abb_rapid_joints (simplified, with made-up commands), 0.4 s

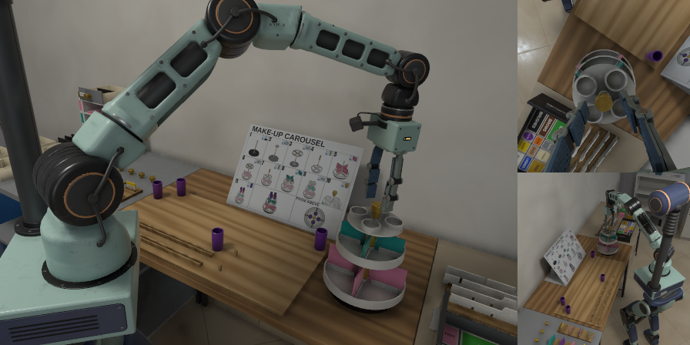R joints -27 46 -37 68 26 75 170, 629 70 271, -1 0 -100, -3 100 0, 54. Torso joints 368. Base. Camera 159 -562 639, 25 88 -40, 97 -26 5
MoveAbsJ [-26.6,45.5,-36.5,67.9,26.1,74.9,169.7], v10, fine, tool0;
g_MoveTo 54.3;
Set_torso [367.7];
Set_base [0.0,0.0,0.0];

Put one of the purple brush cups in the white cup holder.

MoveAbsJ [-27.4,43.5,-34.3,62.8,23.0,80.2,161.2], v150, fine, tool0;
